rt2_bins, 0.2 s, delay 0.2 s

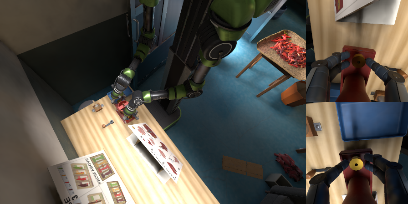R 425 -74 903, 0 0 -100, -100 -1 0, 33, tips 0 -27 146, 12 24 147, -12 24 146. L 421 83 903, 0 0 -100, 100 6 0, 33, tips 0 27 146, 12 -23 147, -12 -23 147. Base. Camera 568 428 1963, -30 -30 -91, -81 59 8

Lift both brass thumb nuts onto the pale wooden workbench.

0 128 128 128 128 128 128 191 128 128 129 128 128 128 128 128 128 128 128 128 128 128 128 192 128 129 128 128 128 128 128 128 128 128 128 128
